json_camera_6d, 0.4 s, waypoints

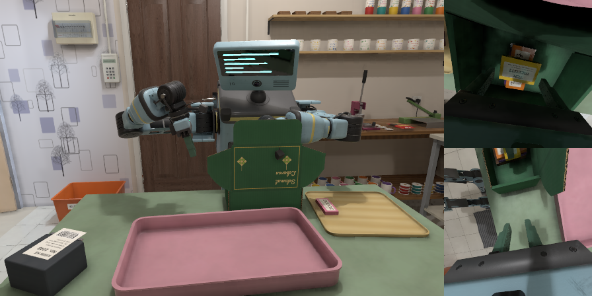R -101 12 969, 29 92 28, 8 26 -96, 30. L 156 127 1009, 0 96 27, -100 2 -8, 94. Base. Camera 472, -1 -96 -27
{"right": {"position": [-0.101, 0.012, 0.969], "rotation": [0.952, -0.305, -0.001, 0.083, 0.263, -0.961], "gripper": 0.030}, "left": {"position": [0.156, 0.127, 1.009], "rotation": [0.086, 0.267, -0.960, -0.996, 0.020, -0.084], "gripper": 0.094}, "base": [0.000, 0.000, 0.000]}

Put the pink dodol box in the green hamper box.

{"right": {"position": [-0.101, 0.013, 0.970], "rotation": [0.952, -0.305, -0.001, 0.083, 0.263, -0.961], "gripper": 0.030}, "left": {"position": [0.225, 0.084, 1.002], "rotation": [0.077, 0.217, -0.973, -0.997, 0.015, -0.076], "gripper": 0.054}, "base": [0.000, 0.000, 0.000]}
